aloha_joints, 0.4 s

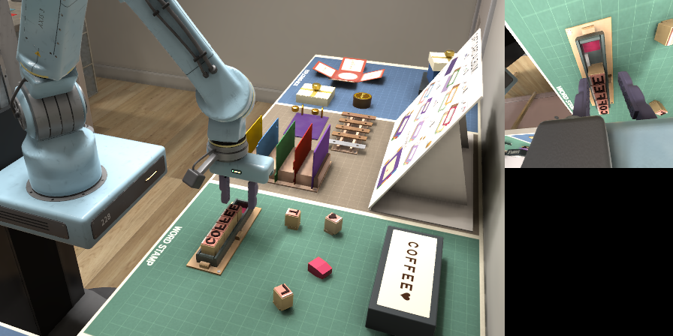R joints 33 28 34 124 -38 41 -80, 459 -41 60, 0 0 -100, 100 0 0, 39. Torso joints 462. Camera 761 -715 563, -31 80 -52, 93 36 0
[0.573, 0.485, 0.593, 2.172, -0.657, 0.715, -1.397, 0.54, 0.462]

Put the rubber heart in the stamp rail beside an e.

[0.454, 0.560, 0.554, 1.931, -0.651, 0.896, -1.317, 0.54, 0.462]
